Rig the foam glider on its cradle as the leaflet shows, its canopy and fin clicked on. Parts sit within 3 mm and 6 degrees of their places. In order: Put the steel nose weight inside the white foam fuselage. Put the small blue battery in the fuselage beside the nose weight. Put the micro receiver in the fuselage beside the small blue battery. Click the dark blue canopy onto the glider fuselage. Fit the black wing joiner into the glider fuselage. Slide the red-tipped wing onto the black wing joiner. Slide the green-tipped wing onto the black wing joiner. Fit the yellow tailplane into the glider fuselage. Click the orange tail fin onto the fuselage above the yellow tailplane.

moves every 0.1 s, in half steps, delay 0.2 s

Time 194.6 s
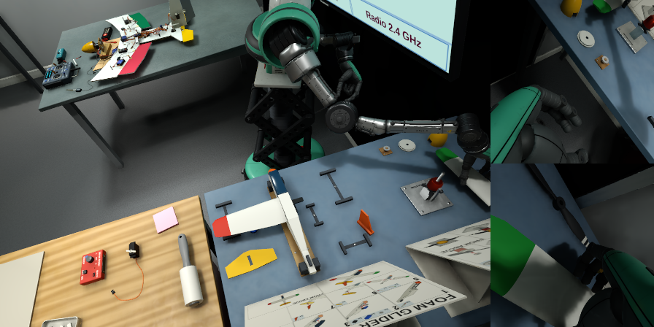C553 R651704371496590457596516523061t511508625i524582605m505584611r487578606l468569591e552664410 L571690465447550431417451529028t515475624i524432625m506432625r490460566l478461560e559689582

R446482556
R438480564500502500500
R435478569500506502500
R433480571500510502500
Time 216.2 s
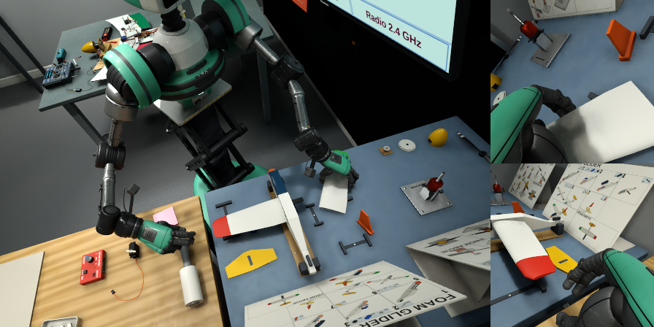C553 R428691333546584529578478441028t515525624i524568625m506568626r490540566l478539559e351677405 L550707378501600500403501523075t515498624i524406626m506409625r490460565l479461558e518657470

L500490502
Lt500499500
hold
hold
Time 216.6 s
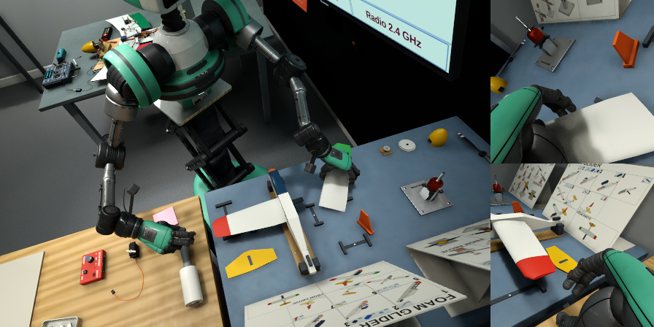C553 R428691333546584529578478441028t515525624i524568625m506568626r490540566l478539559e351678405 L550703378501600500403501523075t515497624i524406626m506409625r490460565l479461558e519656470

L500510500
L500522500
L500530502
L502530502
L502530502
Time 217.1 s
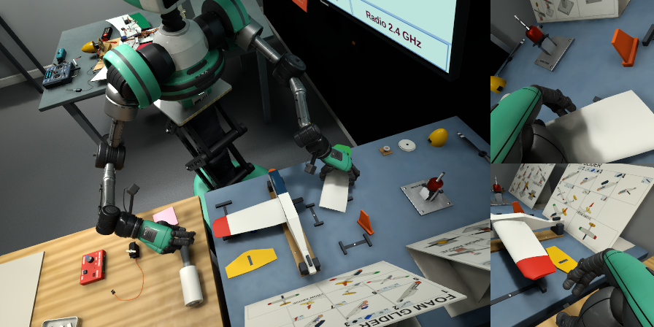C553 R428691333546584529578478441028t515525624i524568625m506568626r490540566l478539559e351678405 L550705378501600500403501523075t515497624i524406626m506409625r490460565l479461558e518657470

L500528502
hold
L500506500
hold
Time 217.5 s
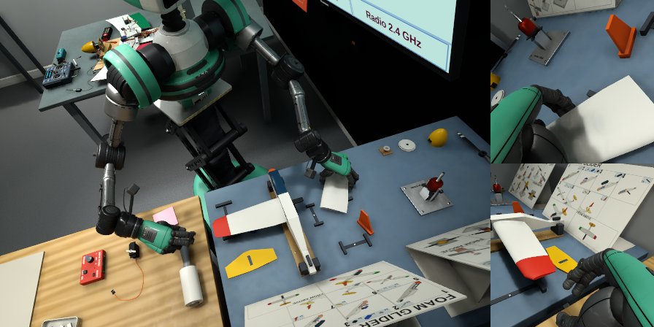C553 R428691333546584529578478441028t515525624i524568625m506568626r490540566l478539559e351678405 L550711379501600500403501523074t515497624i524406626m506409625r490460565l479461558e517658470

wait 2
Lm500501500
Lr500500502l500500501
Li500503500
Lr500500501
hold
Lt500498500i500497500r500500499
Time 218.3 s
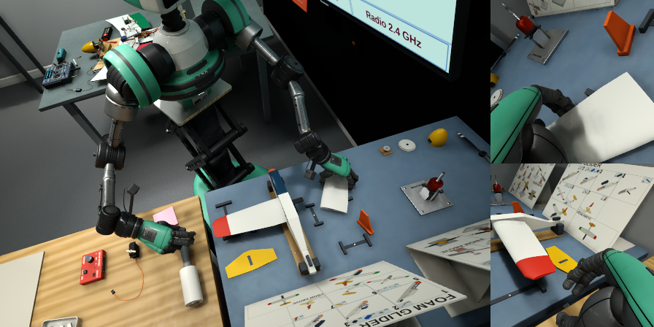C553 R428691333546584529578478441028t515525624i524568625m506568626r490540566l478539559e351678405 L550712378501600500403501523073t515497624i524408626m506409625r490460566l479461559e517658470

Li500498500m500501500l500500499
Lr500500499
hold
Lr500500499
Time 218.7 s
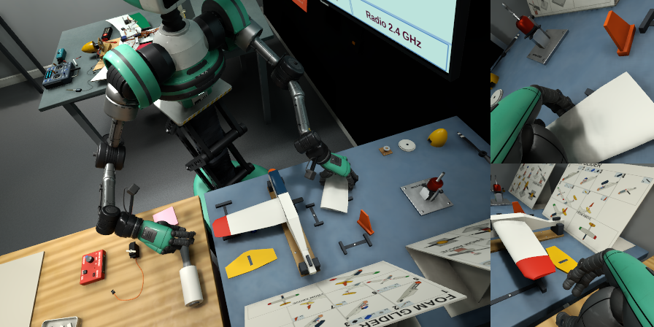C553 R428691333546584529578478441028t515525624i524568625m506568626r490540566l478539559e351678405 L550712378501600500403501523073t516496624i524406626m506410625r490460565l478461558e517658470

hold
hold
L498496500
hold
L500496502
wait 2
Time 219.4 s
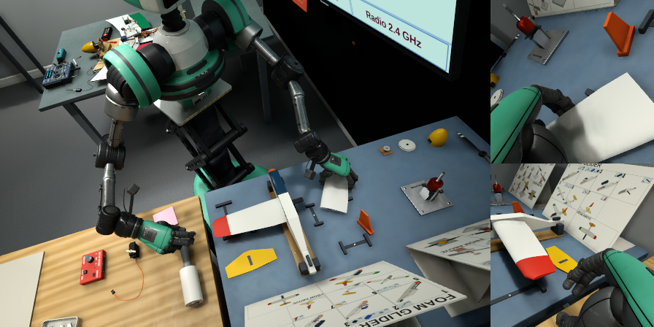C553 R428691333546584529578478441028t515525624i524568625m506568626r490540566l478539559e351678405 L550711378501600500403501523073t515496624i524406626m506410625r490460564l478461558e517658470

hold
L500500500
L500502500t499500500i500501500r500500501
Lt500501500i500502500m500499500l501500501
Lt500502500r500500501
Lr500500501
Lt500501500m500499500
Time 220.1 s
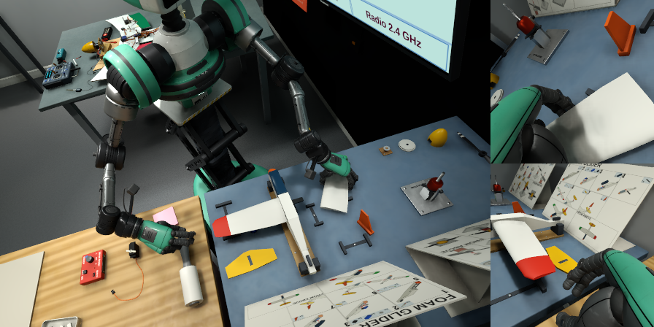C553 R428691333546584529578478441028t515525624i524568625m506568626r490540566l478539559e351678405 L550711379501600500403501523073t515497624i524408626m506410625r490460565l479461559e517658470

hold
hold
L500498500
L500496500
L500490500
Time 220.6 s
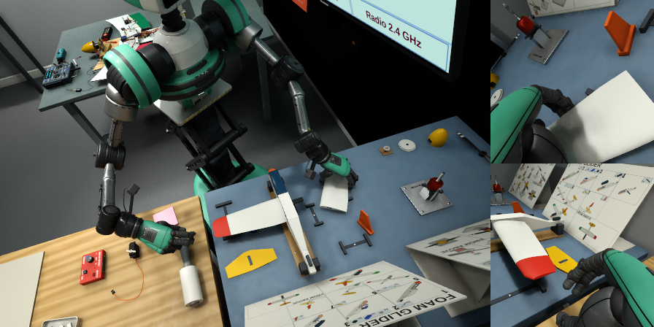C553 R428691333546584529578478441028t515525624i524568625m506568626r490540566l478539559e351678405 L550711379501600500403501523075t515498624i524408626m506409625r490460566l479461559e517658470

L500484500
L500478500
L500472500
L500466500
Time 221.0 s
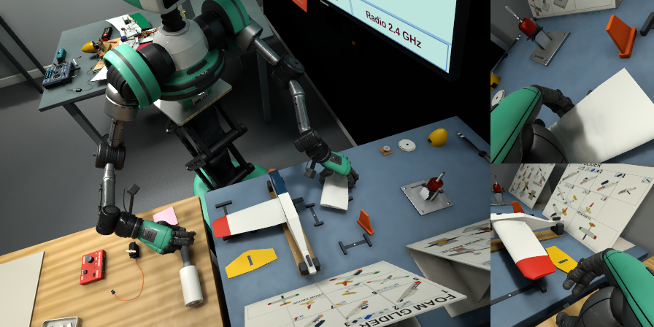C553 R428691333546584529578478441028t515525624i524568625m506568626r490540566l478539559e351678405 L550709378501600500403501523075t515498624i524408626m506409625r490460566l479461559e518658470

L500464502
L500476502
hold
hold
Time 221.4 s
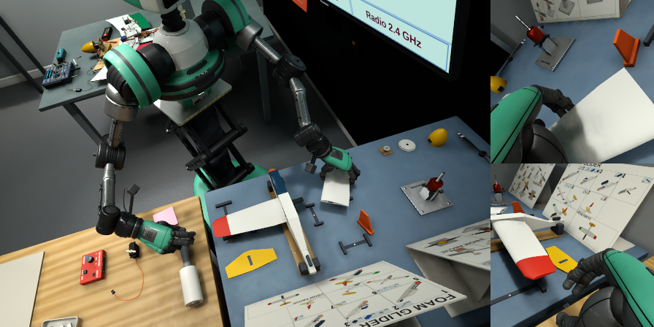C553 R428691333546584529578478441028t515525624i524568625m506568626r490540566l478539559e351678405 L550702379501600500403501523075t515498624i524408626m506409625r490460566l479461559e519656470

hold
R507504503 L500490492500502500500
R513508503 L501480485500504500500
R517512505502500498500 L500478482500512500500
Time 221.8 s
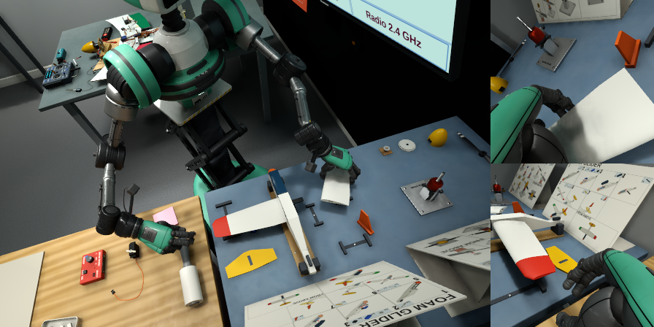C553 R428692333546584529578478441028t515525624i524568625m506568626r490540566l478539559e351678405 L550702378501600500403501523075t515498624i524408626m506409625r490460566l479461559e519656470

R518514507 L501486485502518500500
R520514506 L500492488502524500500
R520512506 L500492488502528500500
R518512507 L501490487502532500500
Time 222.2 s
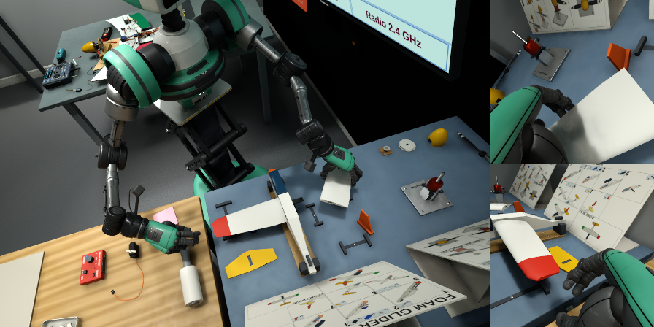C553 R431694334547583529577477441028t515525624i524568625m506568626r490540566l478539559e352679405 L550699375502600501406501534075t515498624i524408626m506409625r490460566l479461559e519654469

R516512507 L501490487502534500500e514488509
L501492487502536498500
R504502501 L500492488502536498500
L500494488502534500500
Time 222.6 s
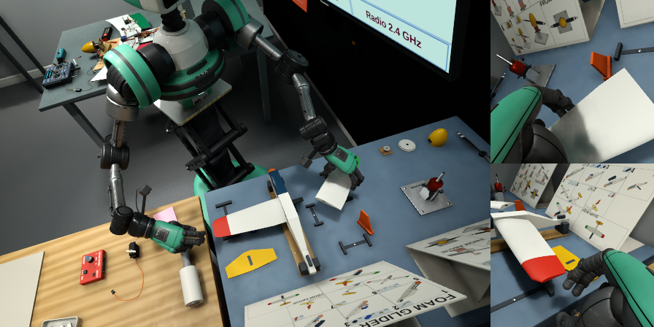C553 R435697335547583529577477441028t515525624i524568625m506568626r490540566l478539559e354680406 L550697372503600502416501555075t515498624i524408626m506409625r490460566l479461559e522652470

L500492488502534500500
L501494487502536500500
L500494488502536498500
L500494488502534498500
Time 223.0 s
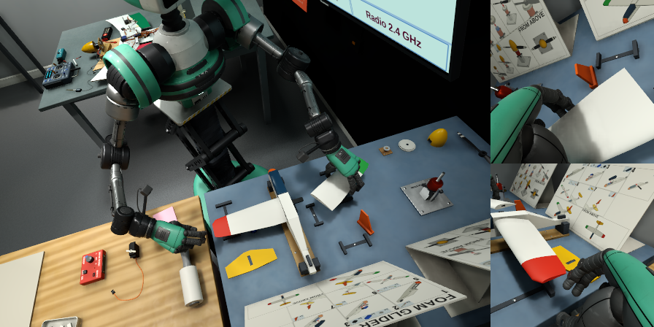C553 R435697335547583529577477441028t515525624i524568625m506568626r490540566l478539559e354680406 L550696370504600504432500573075t515498624i524408626m506409625r490460566l479461559e523651471

L500494488502534498500
L501494485502534498500
L499494484500532498500
L497496486500526500500
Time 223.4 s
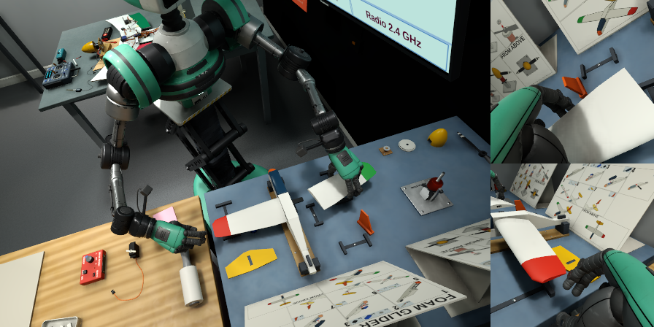C553 R435697335547583529577477441028t515525624i524568625m506568626r490540566l478539559e354680406 L550695367507600504452500588075t515498624i524408626m506409625r490460566l479461559e523650471

L497500486500522500500
L492506483500514500500
L490512484500508498500
L492510489
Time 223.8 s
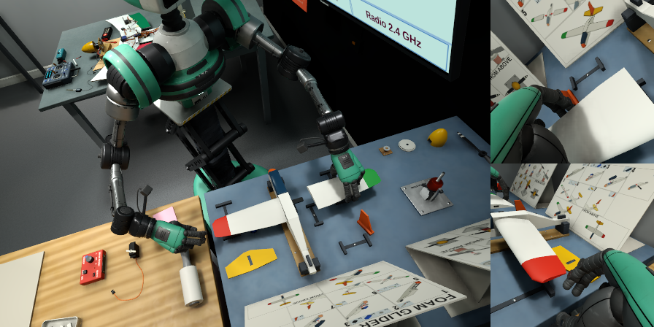C553 R435697335547583529577477441028t515525624i524568625m506568626r490540566l478539559e354680406 L550695364508600503466500594075t515498624i524408626m506409625r490460566l479461559e522649469

hold
hold
hold
R511508504498502500500 L489500498500500502500
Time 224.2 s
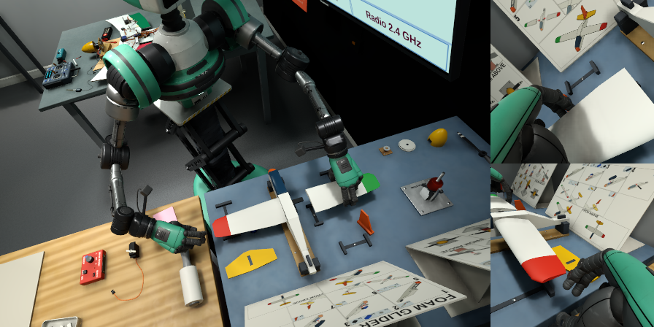C553 R435697335547583529577477441028t515525624i524568625m506568626r490540566l478539559e354680406 L549697363509600503467500594075t515498624i524408626m506409625r490460566l479461559e521649467

R522514508496502503500 L478498494
R529514510 L481498496500500502500
R528508508 L492498500
R518504507
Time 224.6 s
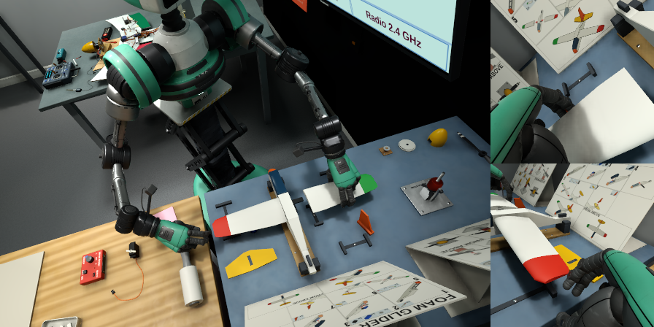C553 R438699336546584528577477441028t515525624i524568625m506568626r490540566l478539559e355680406 L546697362508600503467500594075t515498624i524408626m506409625r490460566l479461559e521649467

L500498500
hold
hold
Ri500504501
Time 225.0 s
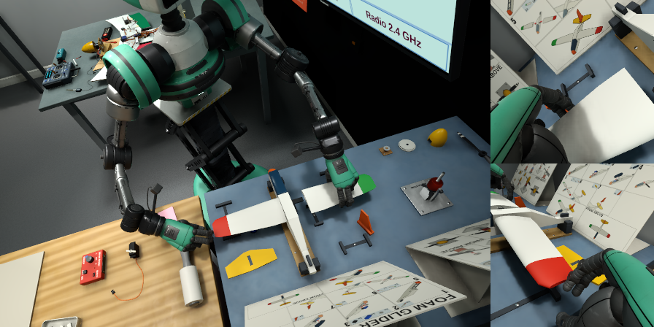C553 R440699337546584528577477440027t515525624i523566625m506568626r490540566l478539559e355681406 L545696362508600503467500594075t515498624i524408626m506409625r490460566l479461559e521649467

R502498502i500502501
Ri500503501
L498500500
Ri501503500 L493500497
L487502495
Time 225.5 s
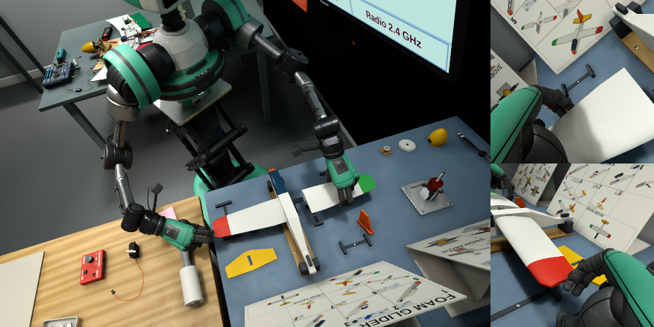C553 R440699337546584528577477440028t515525624i523567626m506568626r490540566l478539559e355681406 L546696362508600503467500594075t515498624i524408626m506409625r490460566l479461559e521649467

L482500493
Ri501503500 L483500495
L489500498
hold
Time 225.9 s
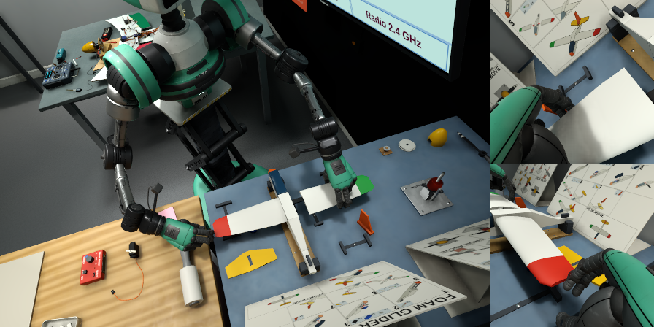C553 R440699337546584528577477440028t515525624i524568625m506568626r490540566l478539559e355681406 L543697361507600503467500594075t515498624i524408626m506409625r490460566l479461559e520650466

L498500500
hold
R500500500i500501501
hold
Ri500500501
L493498497
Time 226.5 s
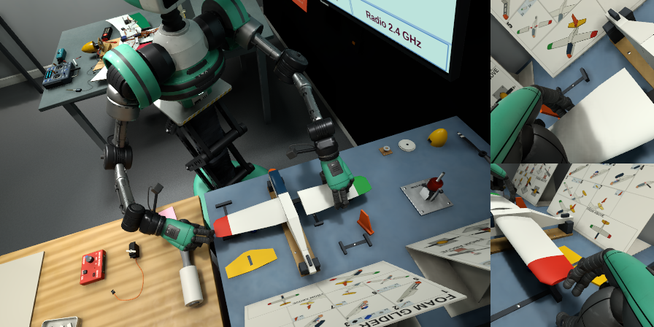C553 R440699337546584528577477440029t515525624i524570626m506568626r490540566l478539559e355681406 L542697361508600503467500594075t515498624i524408626m506409625r490460566l479461559e520650466

L478498494e499494494
L467498490
Ri500500499 L463498491
L472500494
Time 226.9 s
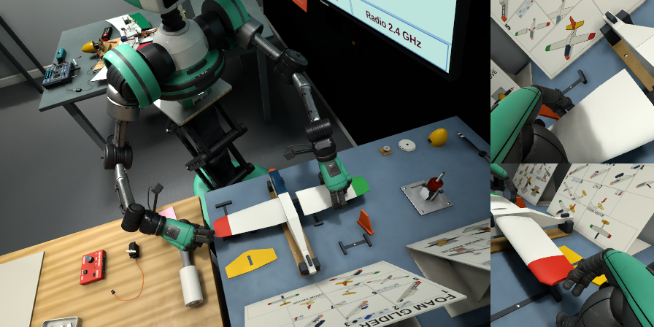C553 R440699337546584528577477440029t515525624i524569626m506568626r490540566l478539559e355681406 L538696360508600503467500594075t515498624i524408626m506408625r490460566l479461559e519649466

Ri500500499 L485500497
hold
hold
Ri500500501
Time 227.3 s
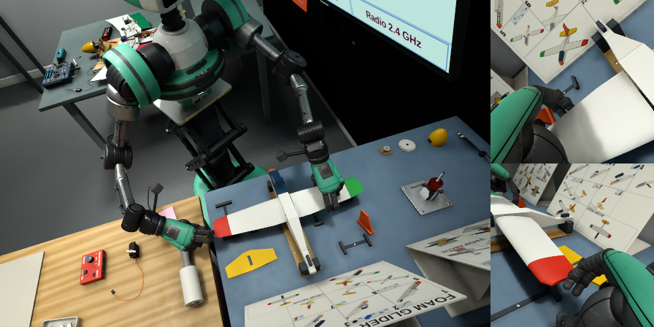C553 R440699337546584528577477440028t515525624i524568625m506568626r490540566l478539559e355681406 L535697359507600503467500594075t515498624i524408626m506408625r490460566l479461559e519650465

hold
L498498500
L496500499
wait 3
L498498500
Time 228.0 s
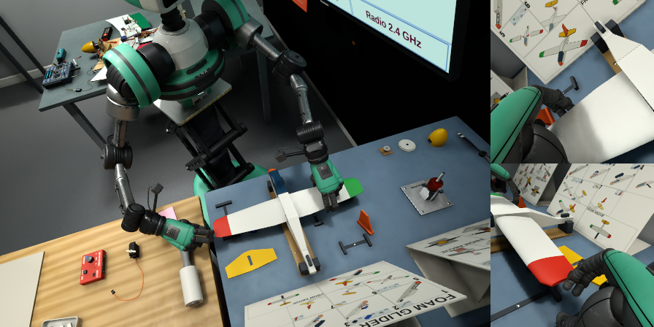C553 R440699337546584528577477440028t515525624i524568626m506568626r490540566l478539559e355681406 L534697359508600503467500594075t515498624i524408626m506408625r490460566l479461559e518650465

hold
Ri500500499
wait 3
Ri500501501 Lt500503500i500497500m500497500
Lt500509500i500492500m500491500
Lt500509500i500491500m500491500
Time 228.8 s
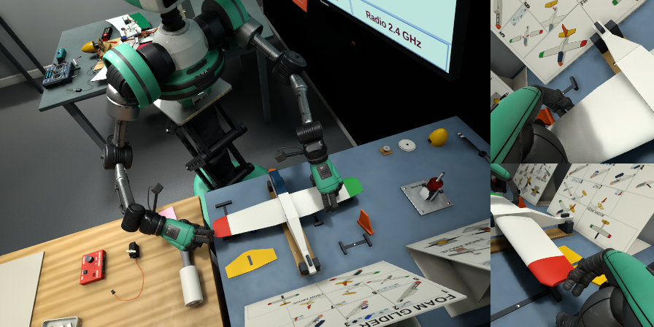C553 R440699337546584528577477440028t515525624i524568625m506568626r490540566l478539559e355681406 L534697359507600503467500594076t515499624i524407626m506408625r490460566l479461559e518650465

hold
hold
hold
hold
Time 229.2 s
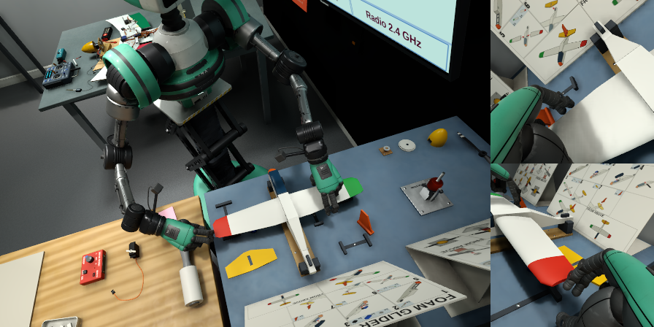C553 R440699337546584528577477440028t515525624i523568626m506568626r490540566l478539559e355681406 L534696359507600503467500594094t515508624i524398626m506399625r490460566l479461559e518650465

hold
R498498500
R487490497i501501500
R478480490 L500498500
R481458488 L498484500
R490442490i499500500 L498466500
R498438492 L500444500
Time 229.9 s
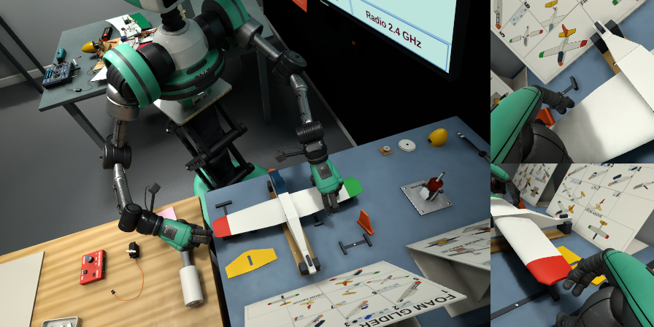C553 R438697336546584528577477440028t515525624i524569626m506568626r490540566l478539559e354679405 L534696359507600503467500594094t515508624i524398626m506399625r490460566l479461559e519650465

R501452494 L502432500
R501472496 L500436502502500500500
L500450502
L498472500
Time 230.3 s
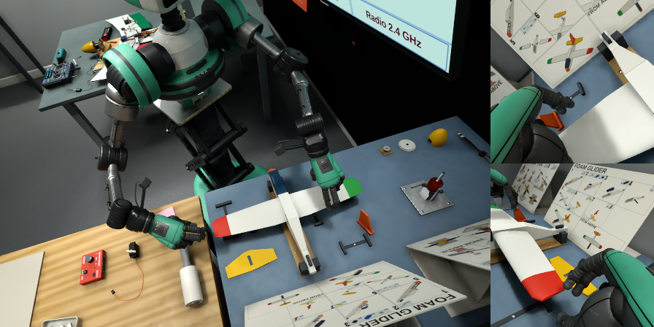C553 R437686334546584528577477440029t515525624i523569626m506568626r490540566l478539559e353677401 L534685358508600503467500594094t515508624i524398626m506399625r490460566l479461559e520645464

hold
L500498500
hold
hold
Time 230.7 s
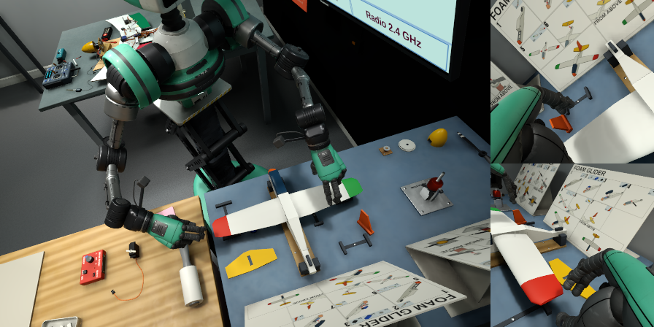C553 R437686334546584528577477440028t515525624i523569626m506568626r490540566l478539559e353677401 L534680359508600504467499594094t515508624i524398626m506399625r490460566l479461559e520644464

Rt500499500i500501500m500500499
Rt500491502i499511502m499492494
Rt500478502i496524502m499481478
Rt500469500i495531499m499479463
Rt500472497i494524496m500488461
